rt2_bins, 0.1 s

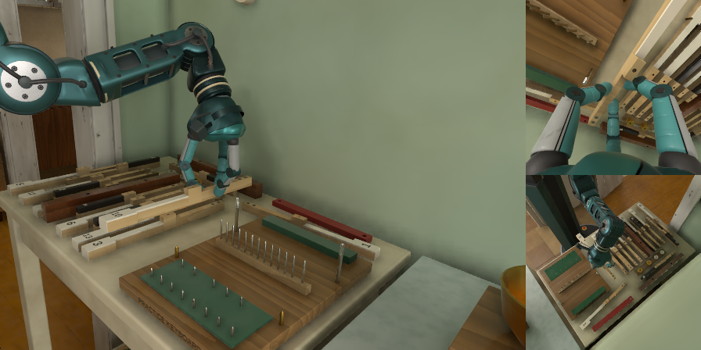R 336 -407 98, -1 2 -100, 61 79 1, 24, tips 0 -11 153, 22 12 153, -22 12 153. Base. Camera -322 -524 358, 94 5 -33, 7 -100 6

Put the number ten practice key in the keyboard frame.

0 117 112 133 128 127 127 239 128 128 128 128 128 128 128 128 128 128 128 128
